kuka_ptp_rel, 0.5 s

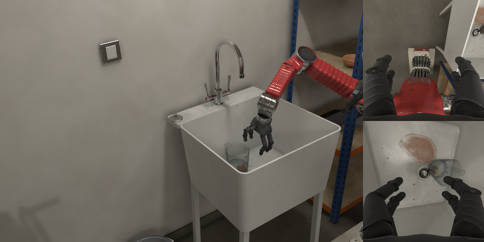R joints -20 132 31 95 107 -79 114, 586 -444 246, 3 -25 -97, 8 -97 25, 84, tips 19 -50 147, 18 50 147, -18 50 147, -18 -50 147. L joints 145 6 -76 71 -58 115 -13, 471 -28 511, 0 0 -100, 0 -100 0, 126, tips 18 74 147, 18 -74 147, -18 -74 147, -18 74 147. Torso joints 163. Camera 1497 595 1149, -41 -77 -49, -86 50 -9

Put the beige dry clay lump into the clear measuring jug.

R: PTP_REL {A1 0.45, A2 0.87, A3 0.60, A4 0.48, A5 0.77, A6 -0.61, A7 0.92}
R: GRIP(84.2)
L: PTP_REL {A1 0.00, A2 0.09, A3 0.02, A4 0.09, A5 0.02, A6 -0.01, A7 0.02}
